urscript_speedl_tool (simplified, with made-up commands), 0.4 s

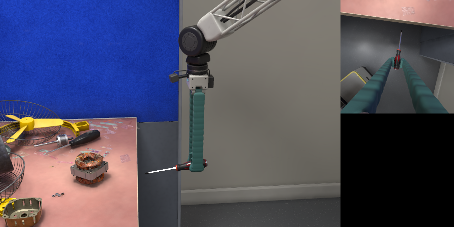R 85 624 1169, 1 100 0, -9 0 100, 27. Camera 1363, 0 36 93, 100 0 0

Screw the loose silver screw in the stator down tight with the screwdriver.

speedl(in_tool([0.033, -0.001, -0.001, 0.00, 0.01, 0.00]), a=5)
rq_move(253)
